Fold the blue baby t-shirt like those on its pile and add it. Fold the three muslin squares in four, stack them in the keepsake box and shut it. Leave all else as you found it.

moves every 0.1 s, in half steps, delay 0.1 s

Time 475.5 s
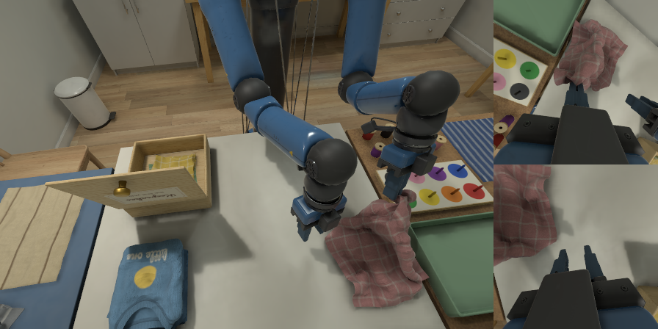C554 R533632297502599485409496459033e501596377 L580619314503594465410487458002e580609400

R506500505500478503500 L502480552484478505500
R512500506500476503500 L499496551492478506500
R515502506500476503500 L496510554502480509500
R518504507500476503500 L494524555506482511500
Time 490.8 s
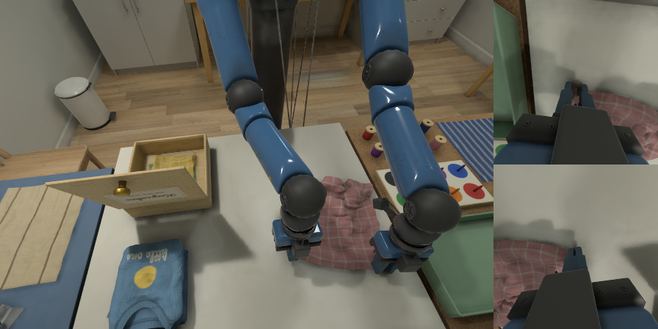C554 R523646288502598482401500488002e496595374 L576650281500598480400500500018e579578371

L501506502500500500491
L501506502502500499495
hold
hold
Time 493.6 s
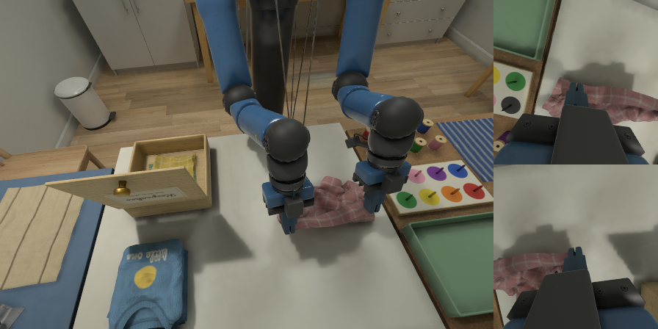C554 R520628298508594466402500478002e492607387 L571628310508594467403500477002e575609401

R500496500 L500496500
R500490500e500490500 L500490500e500492500
R500478500e500478500 L500478500e501480502
R500468500e501466502 L500468500e501468502
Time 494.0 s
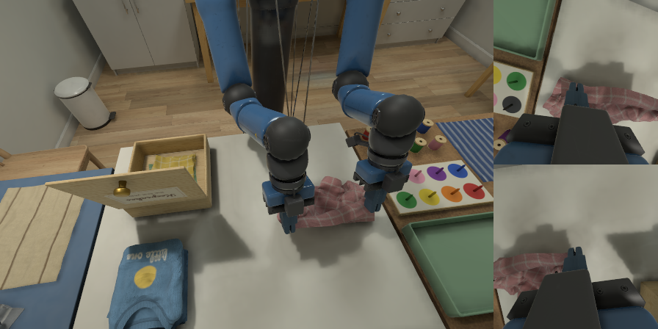C554 R520627298508594466402500478002e492606387 L571627310508594467403500477002e576608400

R498458501e500460500 L498458501e500460500
R498450501e502456499 L498450501e499458498
R500450500e503456498 L500448500e500458497
R500456500e502458499 L500454500e500458500
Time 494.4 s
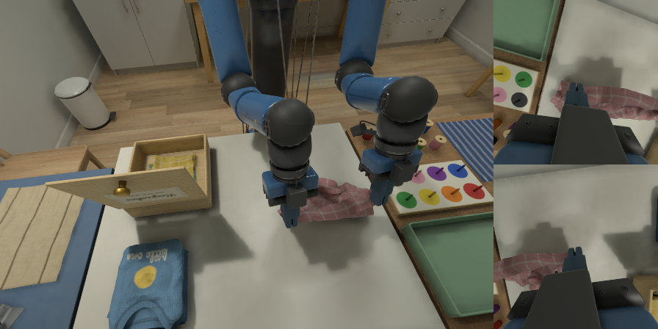C554 R520617298508594466402500478002e492598386 L571617310508594466403500477002e575600400

R501456502e500458500 L500458500e500458500
R501456502e500458500 L501458502e500460500
R500460500e501460502 L501460502e501460502
R500462500e501460502 L500460500e501460502
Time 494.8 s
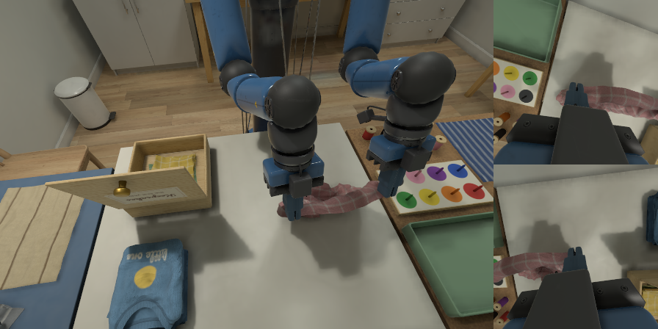C554 R520607298508594466402500478002e492588386 L571607310508594467403500477002e575591400

R500458500e500460500 L500458500e500460500
R500460500e500460500 L500460500e500460500
R500460500e501460502 L500460500e501460502
R498460501e501460502 L500460500e501460502
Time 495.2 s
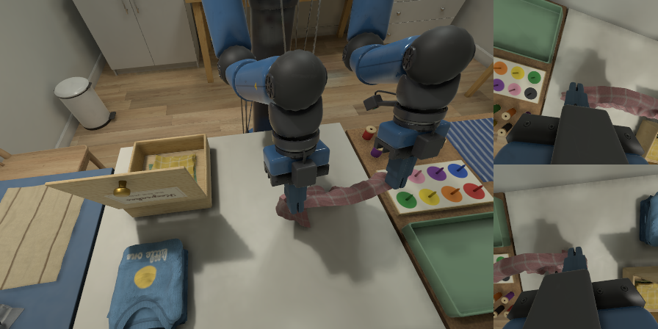C554 R520599298508594466402500478002e492580386 L571599310508594467403500477002e575582400

R498458501e501460502 L498458501e501460502
R500460500e501460502 L498460501e500460503
R500460500e501460502 L500460500e501460502
R501458502e501460502 L501458502e501460502
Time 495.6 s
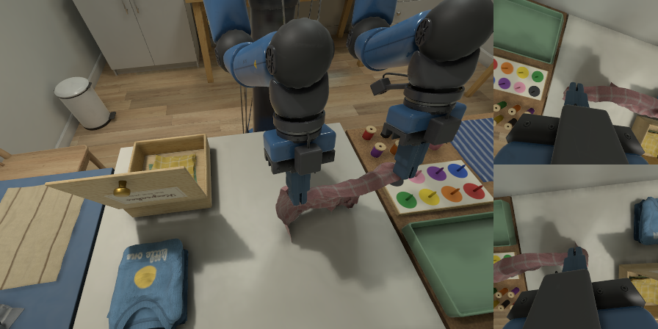C554 R520590298508594466402500478002e492571386 L571590310508594467403500477002e575573400

R501460502e501460502 L501458502e501460502
R500462500e501460502 L500462500e501460502
R498464501e500460503 L500466500e500462503
R498474501e498466504 L500474500e501466504
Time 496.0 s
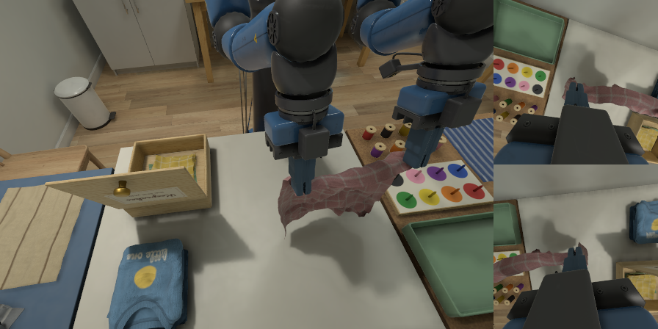C554 R520581298508594466402500478002e492562386 L571581310508594467403500477002e575564400

R500486500e500480503 L500486500e501482504
L500494500
hold
hold
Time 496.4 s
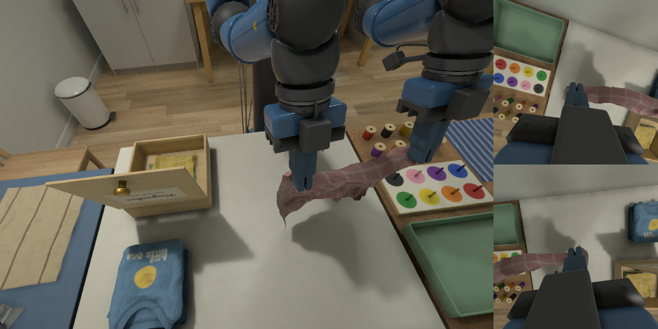C554 R520579298508594466402500478002e492557387 L571579310508594467403500477002e576559401

hold
hold
hold
hold
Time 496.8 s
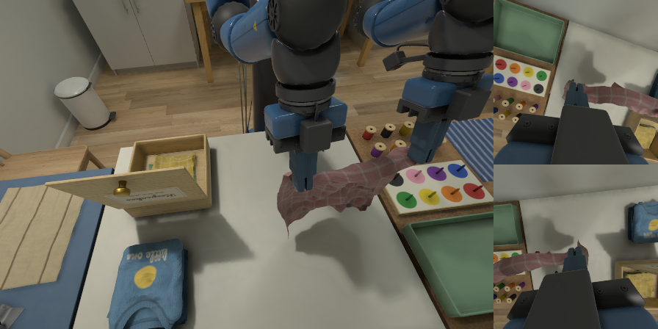C554 R520579298508594466402500478002e492557387 L571578310508594467403500477002e576559400

hold
hold
hold
hold
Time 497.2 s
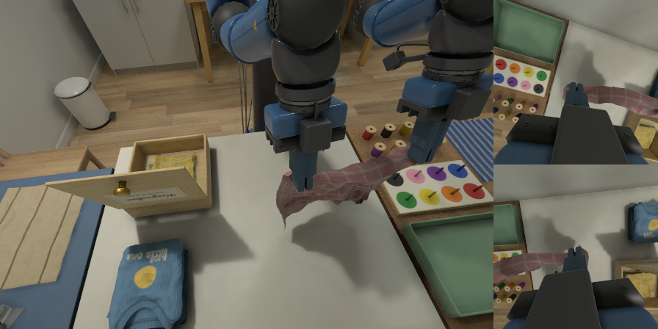C554 R520578298508594466402500478002e492557387 L571578310508594467403500477002e576559400

hold
hold
hold
hold
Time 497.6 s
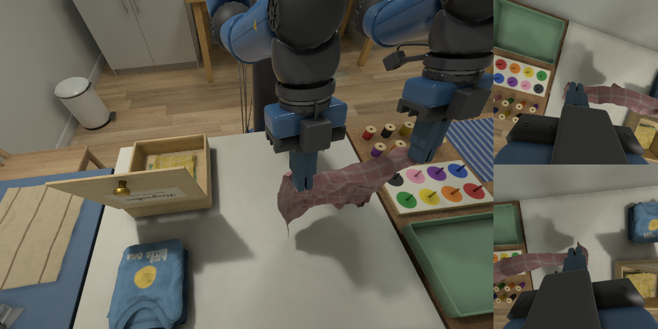C554 R520578298508594466402500478002e492557387 L571578310508594467403500477002e576559400

hold
R501500512498492501500 L496500521497492500500
R503500520498484501500 L494500542497484500500
R503498528497482500500 L493500556499482498500
